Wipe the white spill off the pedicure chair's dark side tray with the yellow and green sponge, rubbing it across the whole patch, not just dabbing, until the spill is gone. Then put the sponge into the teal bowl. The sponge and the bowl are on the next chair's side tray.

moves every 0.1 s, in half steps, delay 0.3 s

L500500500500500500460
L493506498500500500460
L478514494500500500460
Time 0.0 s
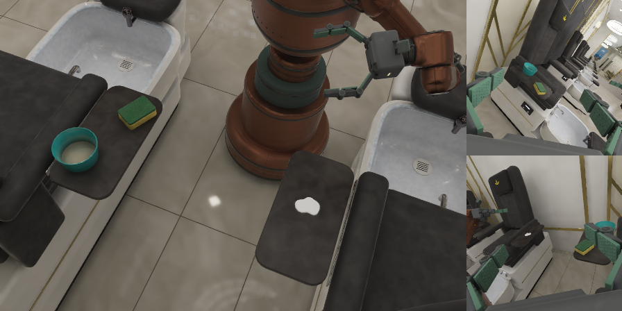C559 R463679527524515404403502476138e464743635 L557683423401514491487471595138e666735474

L461528488500500500460
L444538483500500500467
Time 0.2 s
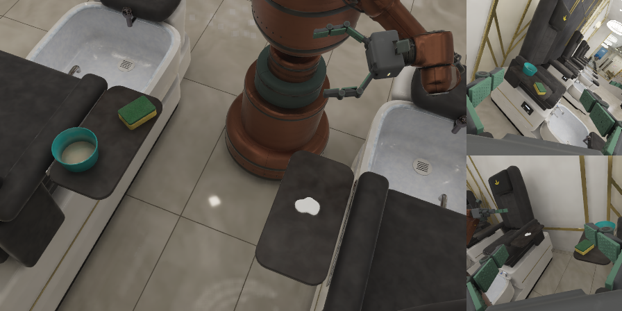C559 R463679527524515404403502476138e464743635 L557683423401514491487471595136e666735474

L429552479
L416560477
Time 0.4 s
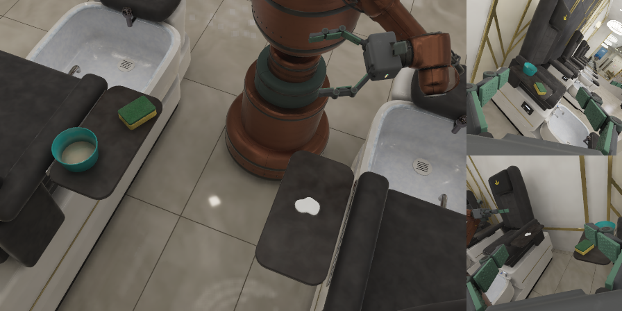C559 R463679527524515404403502476138e464743635 L555685423401514491487471595121e665735474

L405566477
L399568478
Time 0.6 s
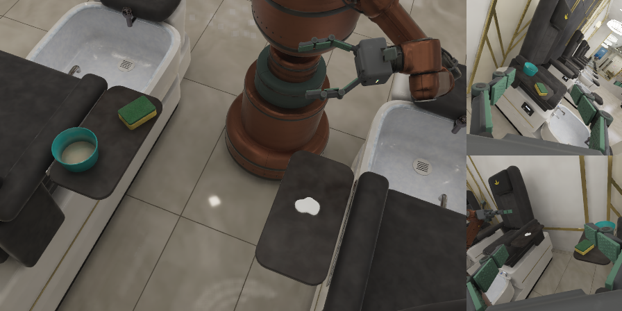C559 R463679527524515404403502476138e464743635 L550688421401514491487471595103e663737472

L396570483499498498500
L393570486500496494500
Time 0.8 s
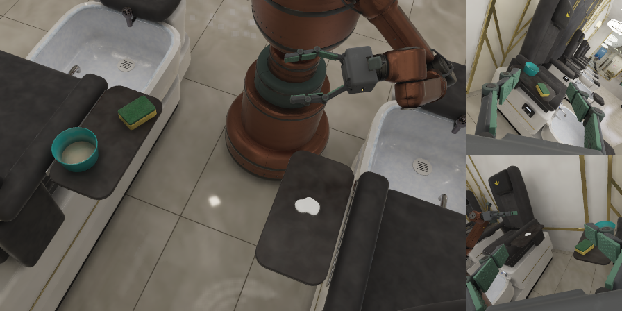C559 R463679527524515404403502476138e464743635 L542694419401514491487471595093e660739469

L392570493501492487500
L392566498501488480500
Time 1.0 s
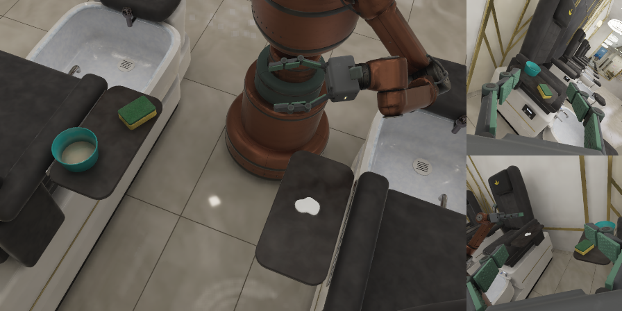C559 R463679527524515404403502476138e464743635 L533700417401514491487471595093e656741465

L390566505502484473500e468432399
L390564511502482467500e446430386
